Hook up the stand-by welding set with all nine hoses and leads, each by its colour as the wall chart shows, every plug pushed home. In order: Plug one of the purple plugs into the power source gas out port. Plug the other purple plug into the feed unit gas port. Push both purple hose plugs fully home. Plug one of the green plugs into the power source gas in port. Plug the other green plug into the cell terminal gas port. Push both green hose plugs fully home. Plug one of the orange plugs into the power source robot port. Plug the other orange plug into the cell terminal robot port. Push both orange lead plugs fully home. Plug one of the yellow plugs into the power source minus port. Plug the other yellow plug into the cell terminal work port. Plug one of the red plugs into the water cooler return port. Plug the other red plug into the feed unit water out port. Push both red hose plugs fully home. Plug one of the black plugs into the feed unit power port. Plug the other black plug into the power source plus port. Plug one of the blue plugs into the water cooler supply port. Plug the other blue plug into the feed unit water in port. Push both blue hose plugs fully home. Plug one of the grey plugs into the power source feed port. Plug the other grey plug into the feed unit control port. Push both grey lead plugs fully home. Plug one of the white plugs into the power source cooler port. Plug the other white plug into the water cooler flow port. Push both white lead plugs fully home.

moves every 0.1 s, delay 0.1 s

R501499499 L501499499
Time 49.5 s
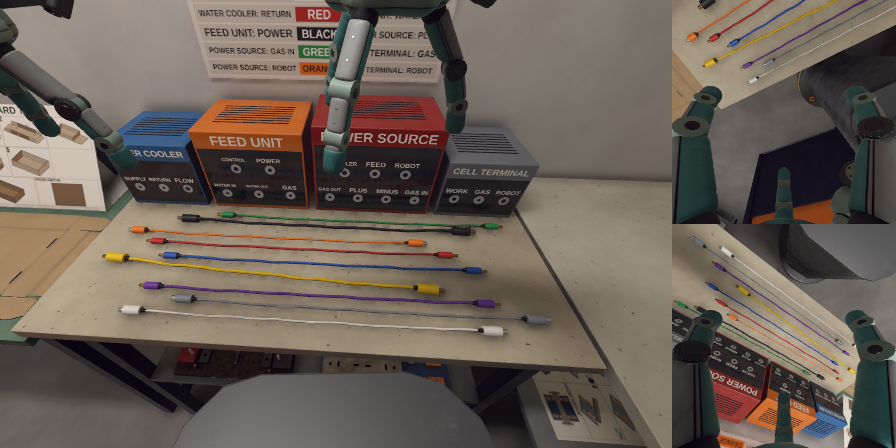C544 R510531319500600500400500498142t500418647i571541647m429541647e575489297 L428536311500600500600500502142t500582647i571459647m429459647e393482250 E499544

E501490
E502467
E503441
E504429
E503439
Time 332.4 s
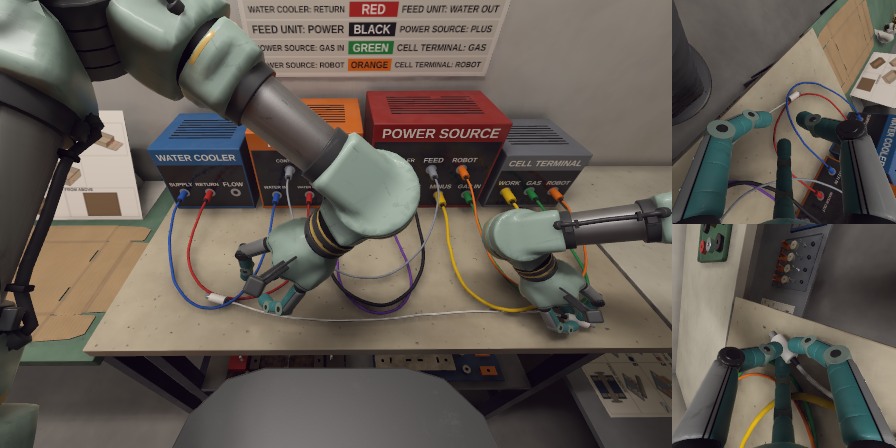C545 R611623313568570478434572522011t500490644i515505646m487505647e621543296 L473590310437577509424436511033t500525646i521488646m478488647e453504311 E500545

R511499497500496500500 L499500499
R521499496500493500500 L500501498
R528498495500491500500 L501502498
R534498494500489500500e528513465 L503503497
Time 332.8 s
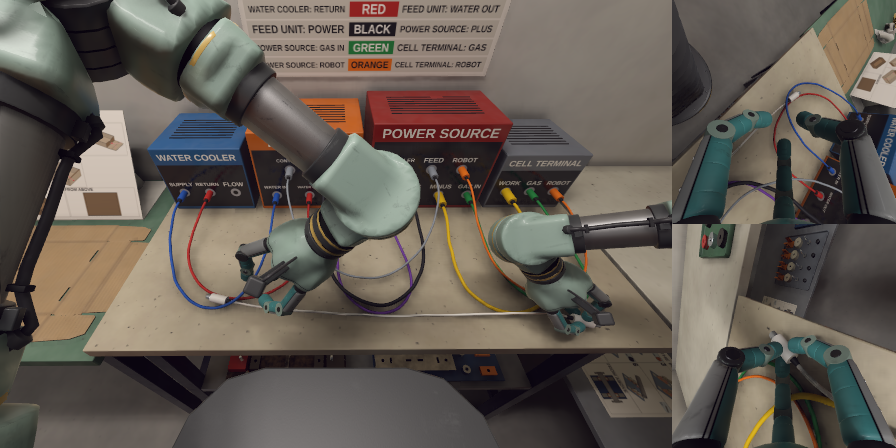C545 R617623313569570481433572518011t500490644i515505646m487505647e625544292 L474591310437577509424436511033t500525646i521488646m478488647e454505311 E500545

R537498494500489499500e529517461 L505505497500501500500
R538498494500489499500e528516459 L506512496
R537498495500489499500 L508520495500502500500
R536498495500490499500 L509533494500502500500e518531515
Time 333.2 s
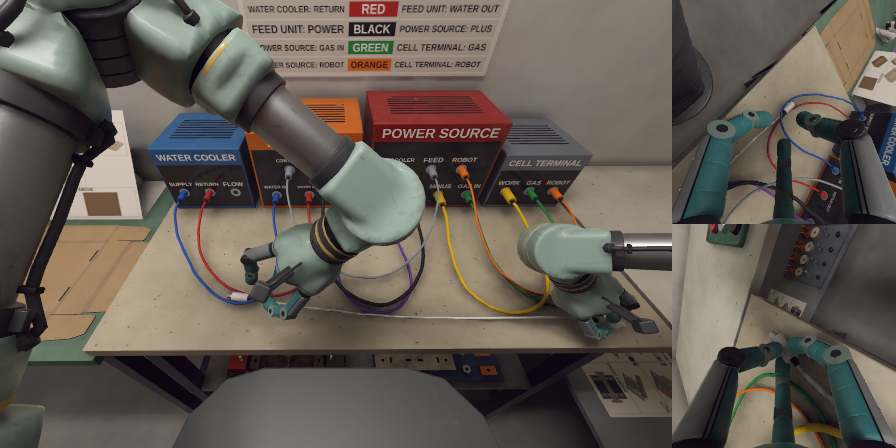C545 R628623312571570489431572510011t500490644i515505646m487505647e634548280 L475594309436577510424436512033t500525646i521488646m478488647e456507312 E500545

R535498495500491500500 L510543494500502500500e521540517
R535498495500493500500 L510548494500502500500e520545518
R535497495 L509547495501502500500
R533497495500497499500 L507539496
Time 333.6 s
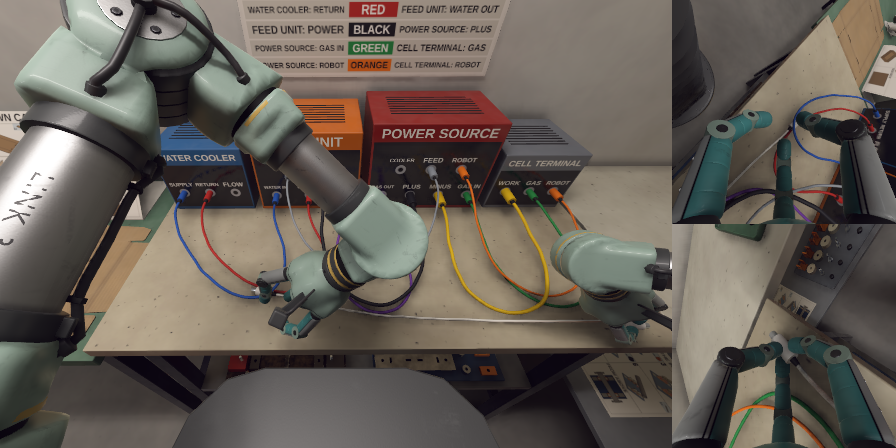C545 R639624311571570495430572504011t500490644i515505646m487505647e640552267 L479607308436576511425435513033t500525646i521488646m478488647e463519317 E500545

R530498495 L505531497501502499500
R524498496 L503520498
R517498497 L501513498
R510498498
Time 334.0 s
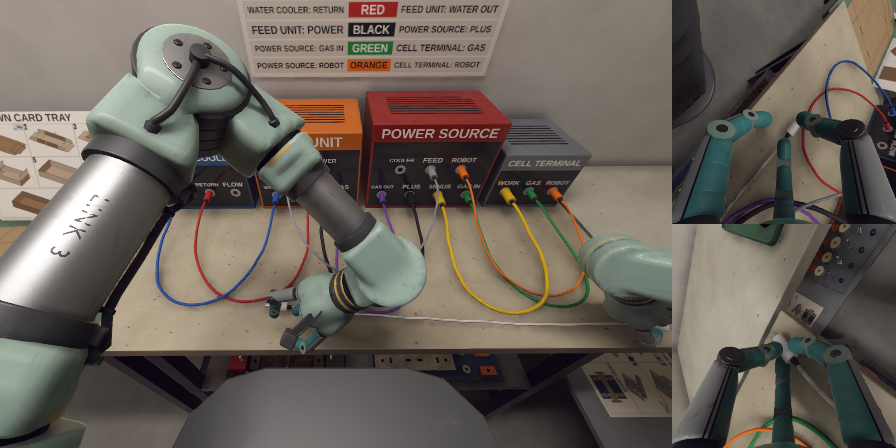C545 R647624310572569496431572503011t500490644i515505646m487505647e642554260 L480616308437576512425436514033t500525646i521488646m478488647e466526319 E500545

hold
L500500499500500500500
hold
hold
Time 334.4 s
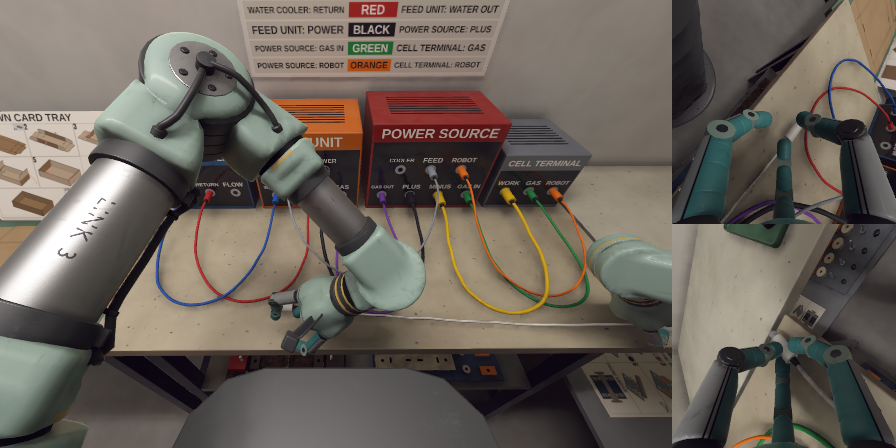C545 R649624310572569496431572503011t500490644i515505646m487505647e642554259 L480616308437577512425436514033t500525646i521488646m478488647e466527319 E500545

L499499499
L499500500t500497500i497501500m503502500
L497502505500499500500t500498500i497502499m504502499
L494505512500497500500t500495498i493504497m508504497
L491509521500495500500t500499500i499500500m501501500
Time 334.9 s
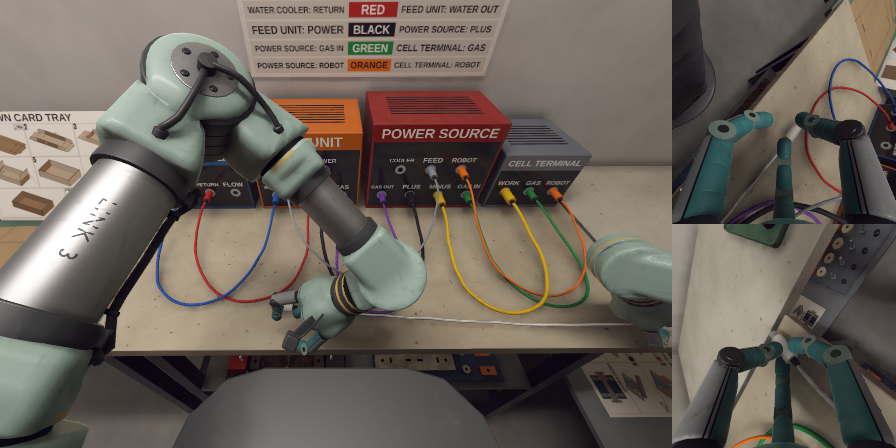C545 R649624310572569496431572503011t500490644i515505646m487505647e642554259 L480617308437576512425436514029t500523646i519489646m480489647e466527319 E500545

L489513528500494500500t500497499i496502499m504502499
L487516531500493500500t500500502i502499502m498499502
L488518530500494500500t500499500i498501500m502501499e482524509
L490519524500495500500t500502501i502499501m498499501
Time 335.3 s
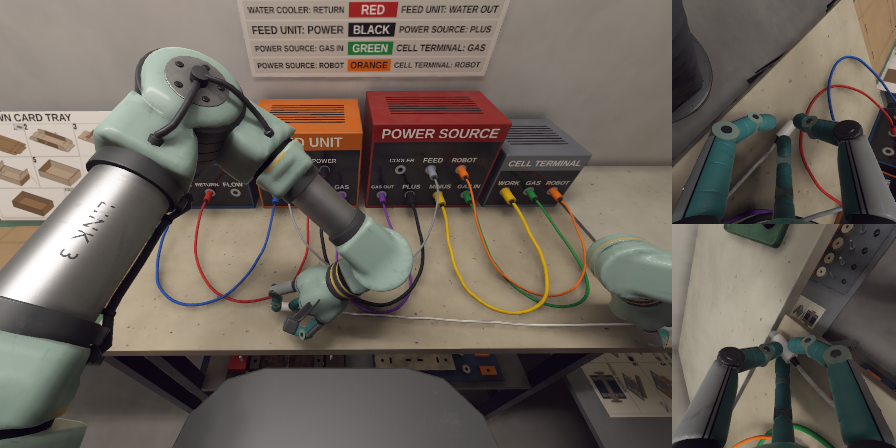C545 R649624310572569496431572503011t500490644i515505646m487505647e642554259 L478620315436576508424436510022t500520646i516491645m484491646e462531321 E500545

L493520516t500501500
L496517508500498500500
L497513503
hold
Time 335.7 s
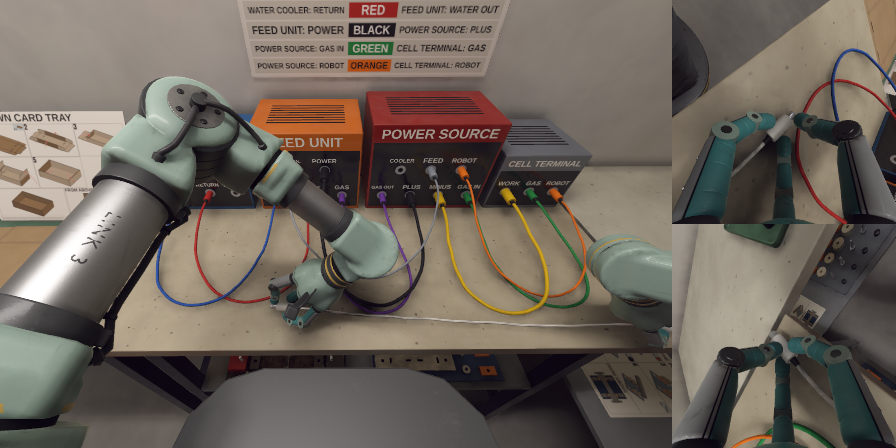C545 R649624310572569496431572503011t500490644i515505646m487505647e643554259 L475627321436576505424435507025t500521646i517490646m483490646e458538323 E500545

L499503499t500496500i497502500m503502500
L499502499i497501501m504501501
L498503499t500495500i497500501
Lt500495500i499499501m500498501
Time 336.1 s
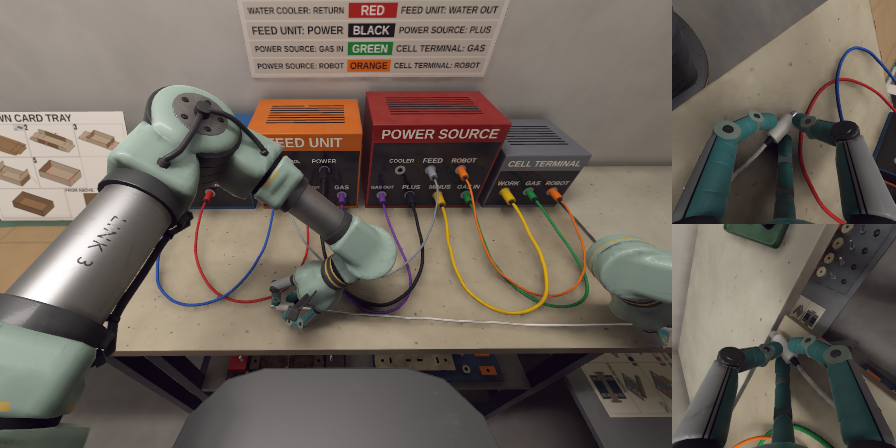C545 R649624310572569496431572503011t500490644i515505646m487505647e642554259 L475628322436576505424435506018t500518646i516493646m485494646e458540324 E500545

Lt500495500i501497500
Lt500498499i496499499m504500499
Lt500496497i492502497m508502497
hold
L499501498t500495498m508502497
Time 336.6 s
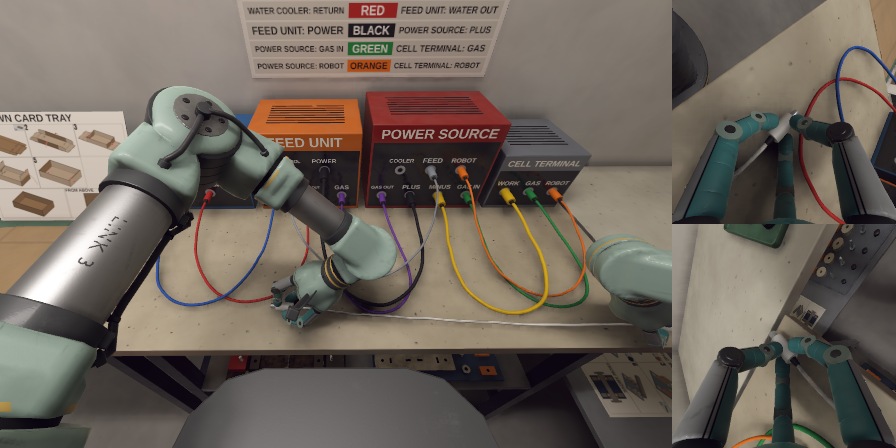C545 R649624310572569496431572503011t500490644i515505646m487505647e642554260 L475629322435576505424435506015t500516646i515494645m486495646e458540324 E500545

L499498498500500501500t500494498i492502497m509502497
L500494498500500502500t500493497i491502496m510502496
L501491498500500504500i489503496m511503495
L502489498501500506500t500494497i488504495m513505494
